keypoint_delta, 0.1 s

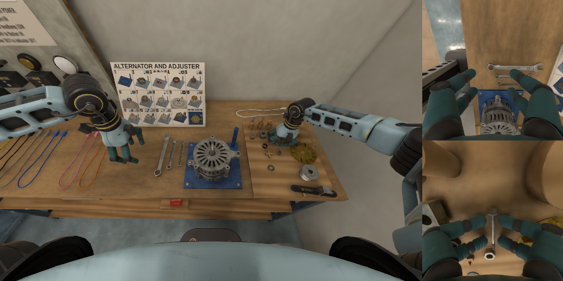R 326 584 398, 0 100 0, 99 0 -16, 15, tips 19 -16 109, 19 15 109, -19 15 109, -19 -15 109. L -258 413 253, 0 100 1, 1 -1 100, 55, tips 19 35 132, 19 -36 131, -19 -35 131, -19 35 131. Base. Head 0 54. Camera 581, 0 81 58, 100 0 0

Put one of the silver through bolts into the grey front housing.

R500505500496499501504499500t500500500i500500500m500500500r500500500 L500500500500500496500500505t500501500i500500500m500500500r500500500 B500500500 E500500
